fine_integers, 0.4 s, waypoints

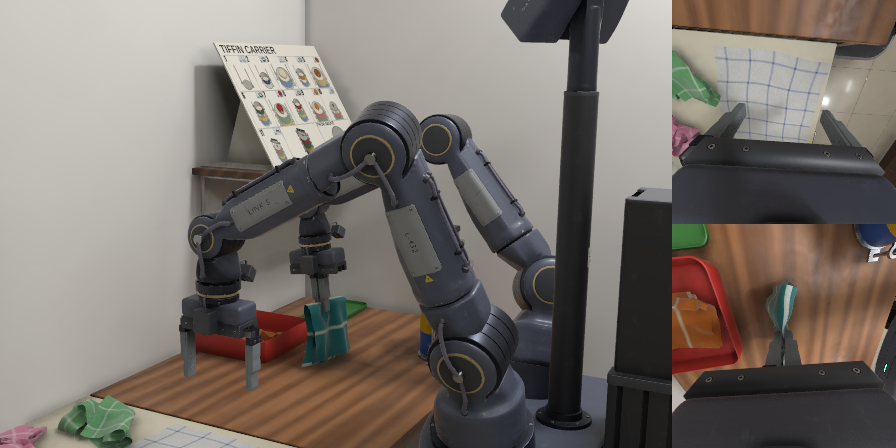R 521 -174 123, -13 0 -99, -99 2 13, 2. L 434 310 146, 0 0 -100, -100 2 0, 109. Base. Camera -327 1354 625, 46 -87 -18, -88 -47 1
52121,-17436,12270,21335,-21700,-1394,243,43427,31050,14593,22006,-22393,44,10863,0,0,0

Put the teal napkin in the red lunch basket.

67858,-18579,8122,22437,-22712,851,124,43413,31069,14590,22000,-22387,45,10863,0,-1,1
